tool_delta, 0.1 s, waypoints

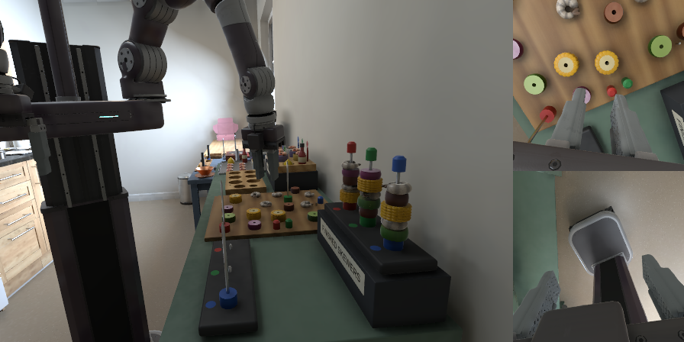R -423 86 451, 0 100 0, -94 0 -34, 94. L 19 168 683, 7 99 13, 86 0 -51, 30. Base. Camera 317, -1 23 97, 100 4 0

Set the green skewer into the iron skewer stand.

R501501500500500499500 L555493497506495461500 B500500500
